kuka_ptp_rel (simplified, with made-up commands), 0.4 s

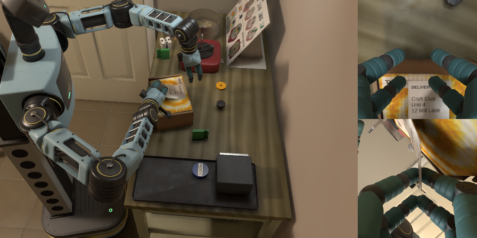R joints 93 54 -112 124 -134 -1 72, 442 21 133, 30 91 -28, -66 -1 -75, 0, tips 19 -3 130, 19 7 131, -19 5 131, -19 -5 130. L joints 93 12 -81 63 -99 94 -38, 590 49 146, 16 0 -99, 3 -100 0, 27, tips 19 22 131, 19 -21 131, -19 -22 131, -19 22 131. Torso joints 645. Base. Camera 361 -872 1040, 11 62 -78, 98 -18 0

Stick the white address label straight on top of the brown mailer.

R: PTP_REL {A1 10.92, A2 -5.45, A3 -11.18, A4 -2.14, A5 4.71, A6 -5.62, A7 7.02}
R: SET_thumb({thumb_x 0.0, thumb_y 1.6, thumb_z -1.3})
R: SET_index({index_x 0.0, index_y -2.8, index_z -3.2})
R: SET_middle({middle_x 0.0, middle_y -3.3, middle_z -3.7})
R: SET_ring({ring_x 0.0, ring_y 2.3, ring_z -2.7})
L: PTP_REL {A1 -3.27, A2 0.65, A3 0.07, A4 7.58, A5 3.19, A6 2.50, A7 7.17}
L: GRIP(27.5)
